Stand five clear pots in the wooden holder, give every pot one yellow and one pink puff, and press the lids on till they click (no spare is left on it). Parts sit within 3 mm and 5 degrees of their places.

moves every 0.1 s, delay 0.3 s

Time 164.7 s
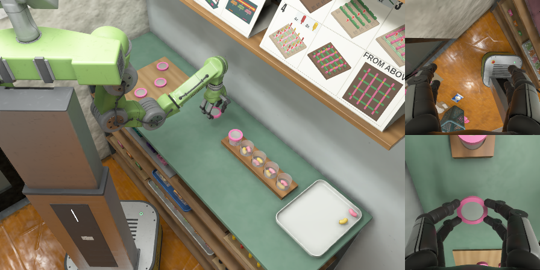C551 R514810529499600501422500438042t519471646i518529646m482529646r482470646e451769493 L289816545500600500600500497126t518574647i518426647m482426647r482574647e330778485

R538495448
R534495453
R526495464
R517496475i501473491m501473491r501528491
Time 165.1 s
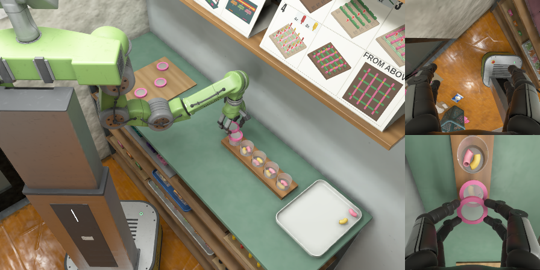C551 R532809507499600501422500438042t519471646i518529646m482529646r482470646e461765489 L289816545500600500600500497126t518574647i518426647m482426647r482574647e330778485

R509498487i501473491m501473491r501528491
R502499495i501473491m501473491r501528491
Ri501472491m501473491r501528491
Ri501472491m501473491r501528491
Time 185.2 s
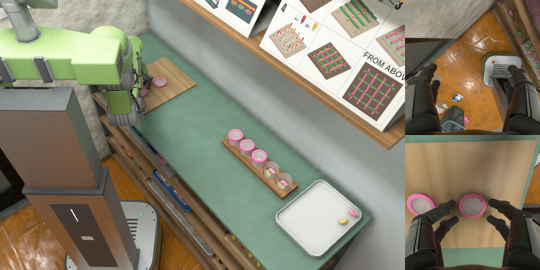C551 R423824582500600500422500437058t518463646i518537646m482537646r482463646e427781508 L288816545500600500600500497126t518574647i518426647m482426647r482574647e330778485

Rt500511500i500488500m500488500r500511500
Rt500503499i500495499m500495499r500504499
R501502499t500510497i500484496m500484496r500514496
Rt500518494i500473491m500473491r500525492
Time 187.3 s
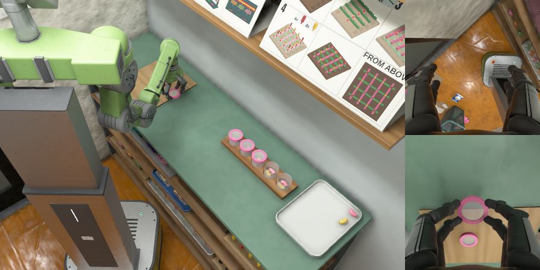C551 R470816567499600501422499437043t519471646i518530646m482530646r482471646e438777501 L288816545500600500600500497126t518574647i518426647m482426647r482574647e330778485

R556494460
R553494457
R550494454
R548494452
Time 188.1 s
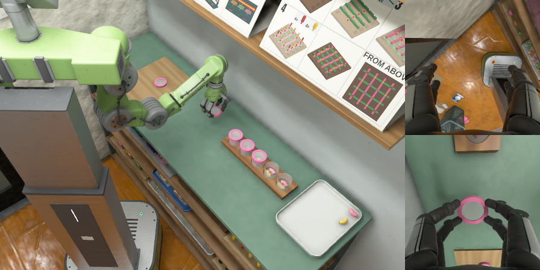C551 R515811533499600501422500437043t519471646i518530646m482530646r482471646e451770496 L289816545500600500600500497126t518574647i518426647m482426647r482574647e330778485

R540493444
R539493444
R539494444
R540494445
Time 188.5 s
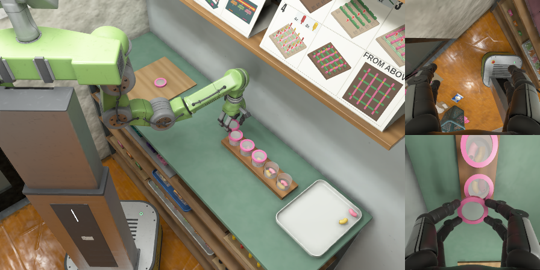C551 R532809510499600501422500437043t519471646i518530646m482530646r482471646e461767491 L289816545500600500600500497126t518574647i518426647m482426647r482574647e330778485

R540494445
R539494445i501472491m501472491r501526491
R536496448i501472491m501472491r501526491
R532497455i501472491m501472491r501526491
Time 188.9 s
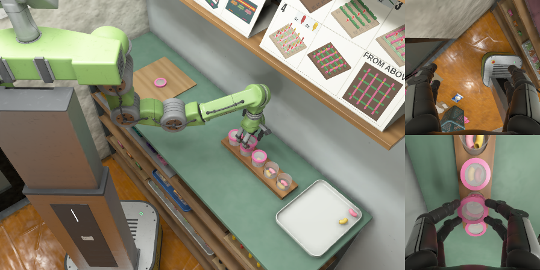C551 R549807487499600501422500437043t519471646i518530646m482530646r482471646e474761484 L289816545500600500600500497126t518574647i518426647m482426647r482574647e330778485

R524500466i501472491m501472491r501526491
R515502477i501472491m501472491r501526491
R507502489i501472491m501472491r501526491
Ri502472491m502472491r502526491
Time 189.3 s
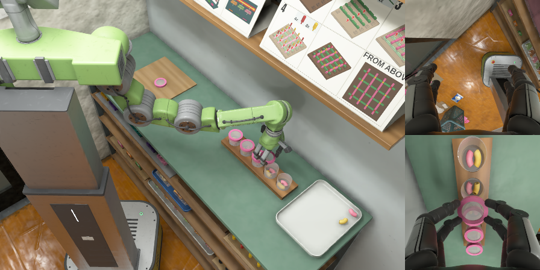C551 R562807469499600501422499437043t519471646i518530646m482530646r482471646e487754476 L289816545500600500600500497126t518574647i518426647m482426647r482574647e330778485

R499499500t499518494i502472491m502472491r502526491
Ri502472491m502472491r502526491
Ri502472491m502472491r502526491
Ri502472491m502472491r502526491
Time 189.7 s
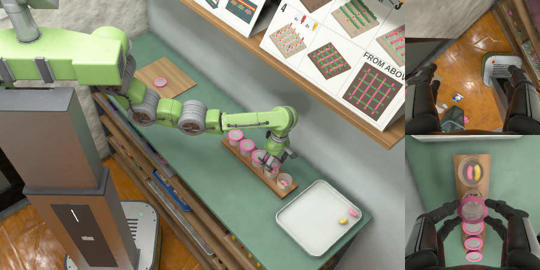C551 R564807466500600500422500437043t519471646i518530646m482530646r482471646e488754475 L289816545500600500600500497126t518574647i518426647m482426647r482574647e330778485

Ri502472491m502472491r502526491
Ri502472491m502472491r502526491
Ri502472491m502472491r502526491
Ri502472491m502472491r502526491
Ri502472491m502472491r502526491
Ri502472491m502472491r502526491
R500502499502500501500i502472491m502472491r502526491
R502507496505500504500i502472491m502472491r502526491
R503510495508500506500i502472491m502472491r502526491
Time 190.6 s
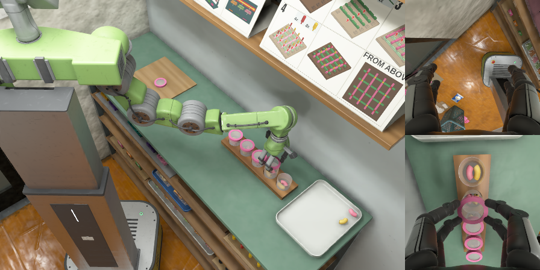C551 R564807466500600500422500437043t519471646i518530646m482530646r482471646e488754475 L289816545500600500600500497126t518574647i518426647m482426647r482574647e330778485

R503510495508500506500i502472491m502472491r502526491
R501508497506500505500i502472491m502472491r502526491
R499506499i502472491m502472491r502526491
R498504500i502472491m502472491r502526491
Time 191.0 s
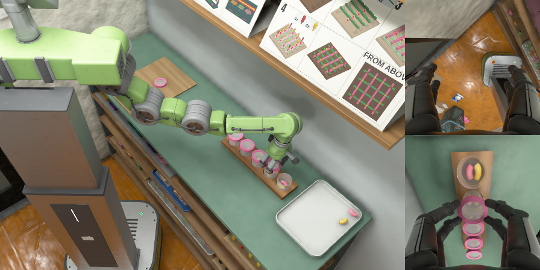C551 R565811465492599509422500437043t519471646i518530646m482530646r482471646e494750471 L289816545500600500600500497126t518574647i518426647m482426647r482574647e330778485

R497503501i502472491m502472491r502526491
R497502502i502472491m502472491r502526491
R497501503i502472491m502472491r502526491
R497500503499500499500i502472491m502472491r502527491
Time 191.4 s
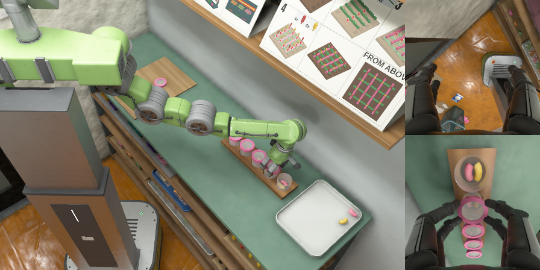C551 R565814464490599512422499437043t519471646i518530646m482530646r482471646e495749471 L289816545500600500600500497126t518574647i518426647m482426647r482574647e330778485

R497500503497500497500i502472491m502472491r502527491
R497501503495500496500i502472491m502472491r502526491
R497502502494500495500i502472491m502472491r502526491
R497502502494500495500i502472491m502472491r502526491
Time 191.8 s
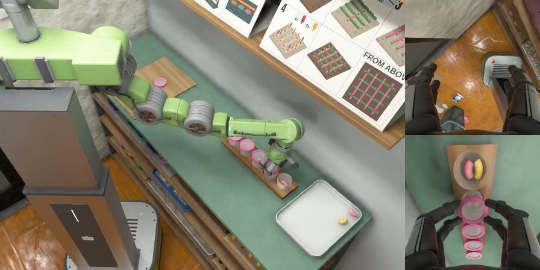C551 R564814466492599510422500437043t519471646i518530646m482530646r482471646e493752472 L289816545500600500600500497126t518574647i518426647m482426647r482574647e330778485

R498503500494500495500i503472491m503472491r503527491
R500504499i503472491m503472491r503527491
R500506499499500499500i503472491m503472491r503527491
R500508499i503472491m503472491r503526491
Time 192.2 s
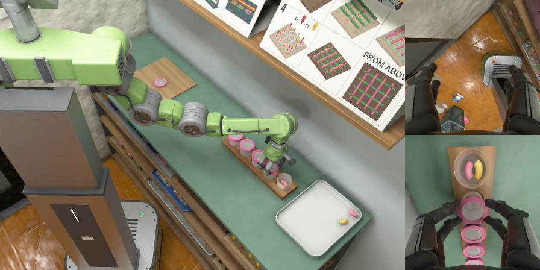C551 R564815466499600501422500437043t519471646i518530646m482530646r482471646e488757475 L289816545500600500600500497126t518574647i518426647m482426647r482574647e330778485

R499511499i503472491m503472491r503526491
R499512499i503472491m503472491r503526491
Ri503472491m503472491r503526491
Ri503472491m503472491r503526491
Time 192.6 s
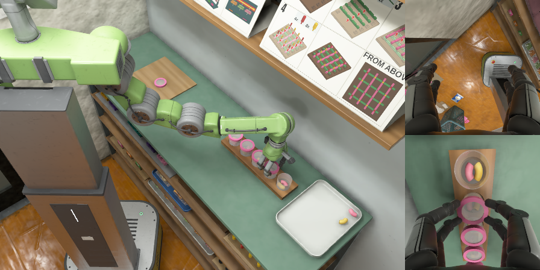C551 R564816466501600500422501437043t519471646i518530646m482530646r482471645e488758475 L288816545500600500600500497126t518574647i518426647m482426647r482574647e330778485

hold
hold
hold
hold
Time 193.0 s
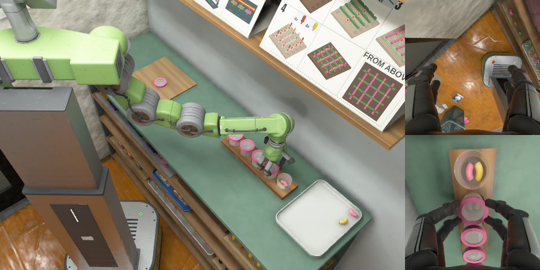C551 R564816466501600500422501437043t519471646i518530646m482530646r482472645e488758475 L288816545500600500600500497126t518574647i518426647m482426647r482574647e330778485

R499509499
R499505498
R499501498t500514496i500479494m500479494r500520494
R499500498t500505499i500493499m500493499r500507499
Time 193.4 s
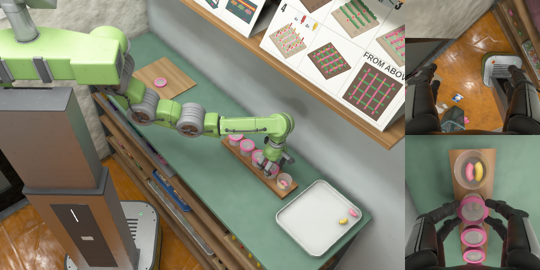C551 R564816466501600500422501437043t519471646i518530646m482530646r482472645e488758475 L288816545500600500600500497126t518574647i518426647m482426647r482574647e330778485

Rt500499500i500501500m500501500r500500501
Ri500501500m500501500r500499500
Rt500499500i500501500m500502500r500499500
Rt500498500i500502500m500502500r500499499
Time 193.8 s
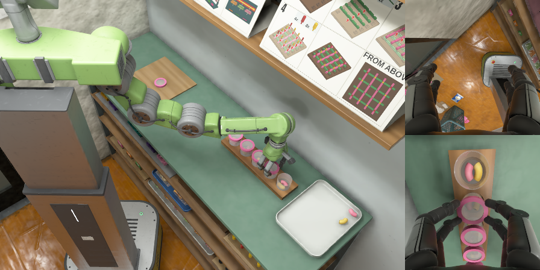C551 R564816466500600500422500437045t519470646i518531646m482531646r482470646e488757475 L289816545500600500600500497126t518574647i518426647m482426647r482574647e330778485

Rt500497500i500503500m500503500r500498500
Rm500503500r500498500
R499498500t500498500i500502500r500498500
R496487503t500497500i500502500m500503500r500496500
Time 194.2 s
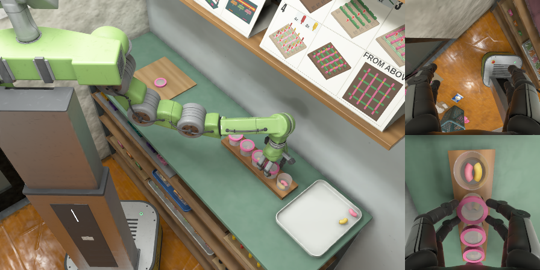C551 R564816466500600500422500437050t519467646i518533646m482533646r482468646e488758475 L289816545500600500600500497126t518574647i518426647m482426647r482574647e330778485

R492477509i500502501
R481477521t499497501i500502501m500502501r500497501
R470484533r500498501
R461495544
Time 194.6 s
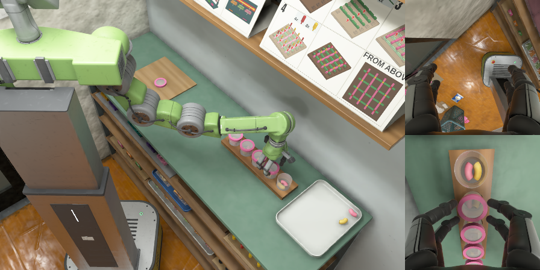C551 R563812467500600500422500437056t519464646i518536646m482536646r482465646e486757476 L289816545500600500600500497126t518574647i518426647m482426647r482574647e330778485

R456501551
R454505554
R454505555
R454505554
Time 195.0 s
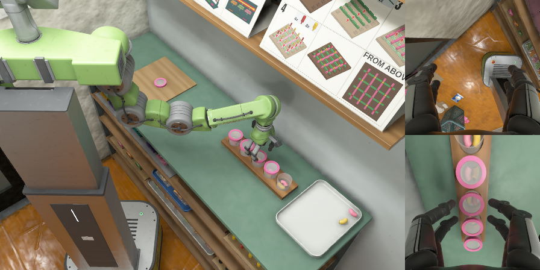C551 R548808484501600500422501437059t518462647i518537647m482537647r482463647e472763483 L289816545500600500600500497126t518574647i518426647m482426647r482574647e330778485

R453505554
R453505553
R453505553
R453505553
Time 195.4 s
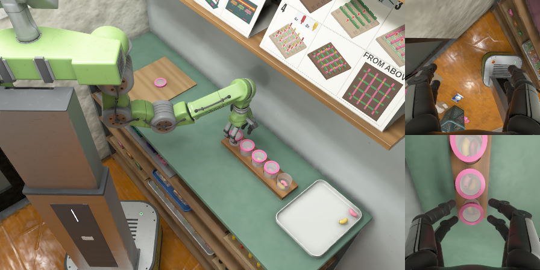C551 R529810507501600500422501437059t518462647i518537647m482537647r482463647e457768490 L289816545500600500600500497126t518574647i518426647m482426647r482574647e330778485

R453505553
R452505553
R452505552
R452504552
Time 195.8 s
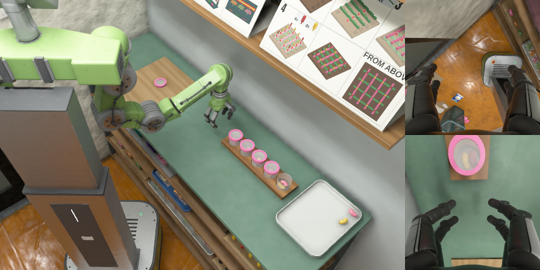C551 R510812530501600500422500437059t518462647i518537647m482537647r482463647e446772493 L289816545500600500600500497126t518574647i518426647m482426647r482574647e330778485

R452505552
R451505552
R451504551
R451504551
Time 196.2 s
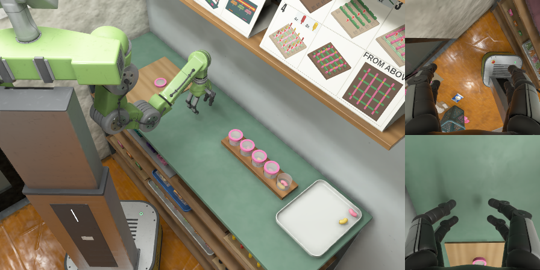C551 R490814552501600499422500437059t518462647i518537647m482537647r482463647e441774497 L289816545500600500600500497126t518574647i518426647m482426647r482574647e330778485

R451504551
R451504551
R451504550
R454503546
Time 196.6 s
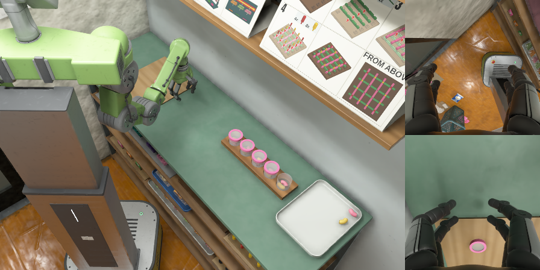C551 R470816574501600499422500437059t518462647i518537647m482537647r482463647e439776507 L289816545500600500600500497126t518574647i518426647m482426647r482574647e330778485

R458503541
R468502532
R478501522
R488500511
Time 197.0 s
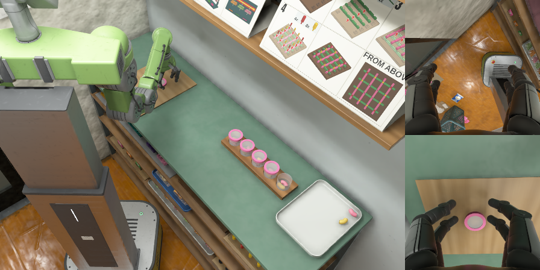C551 R451818593500600499422500437059t518462647i518537647m482537647r482463647e436774521 L288816545500600500600500497126t518574647i518426647m482426647r482574647e330778485

hold
hold
hold
hold
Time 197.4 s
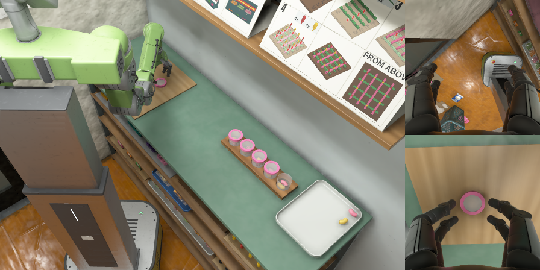C551 R445818600500600500422500437059t518462647i518537647m482537647r482463647e434773525 L288816545500600500600500497126t518574647i518426647m482426647r482574647e330778485

hold
hold
R501499498
hold
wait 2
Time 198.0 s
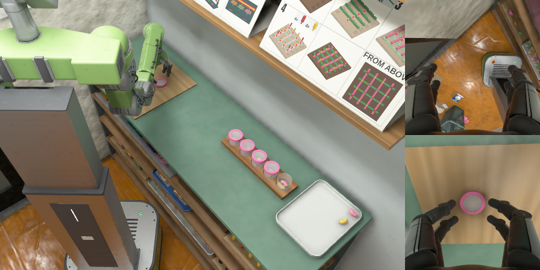C551 R445819600500600500422500437059t518462647i518537647m482537647r482463647e435773525 L288816545500600500600500497126t518574647i518426647m482426647r482574647e330778485

R500509500
R500518500
R500520499
R500516499t500503500i500497500m500497500r500503500
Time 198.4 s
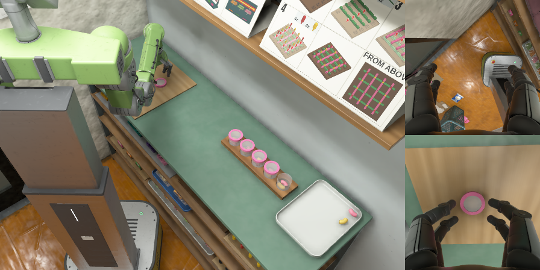C551 R445819599500600500422500437059t518462647i518537647m482537647r482463647e435774525 L288816545500600500600500497126t518574647i518426647m482426647r482574647e330778485

R500510499t500509500i500491500m500491500r500508500
R500505499t500512500i500488500m500488500r500512500
Rt500512500i500488500m500488500r500512500
Rt500507498i500489498m500490498r500509498
